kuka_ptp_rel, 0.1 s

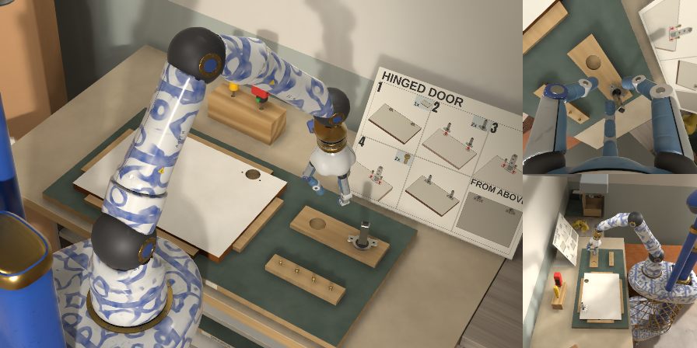R joints -7 29 -26 106 22 39 23, 542 -111 145, 19 -2 -98, 56 -82 12, 40, tips 0 -28 147, 24 14 146, -24 14 147. Torso joints 577. Base. Camera -597 -817 1411, 57 46 -68, 65 -76 4

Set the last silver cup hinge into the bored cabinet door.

PTP_REL {A1 2.28, A2 2.69, A3 -0.43, A4 -4.19, A5 -0.14, A6 4.20, A7 0.05}
GRIP(39.9)
